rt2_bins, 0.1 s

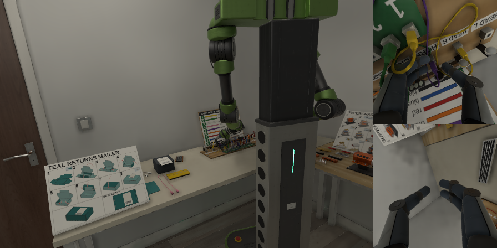R 309 -394 246, 35 -76 -54, 4 59 -80, 18, tips 0 -18 145, 12 17 147, -12 18 146. L 532 100 46, 42 23 -88, 17 93 33, 24, tips 0 22 145, 12 -18 146, -12 -20 147. Base. Camera -904 603 604, 96 -16 -23, -18 -98 -9

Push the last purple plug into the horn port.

0 128 128 128 128 128 128 218 128 128 128 128 128 128 128 128 128 127 128 130 128 128 128 211 128 128 128 128 128 128 128 128 128 128 128 128
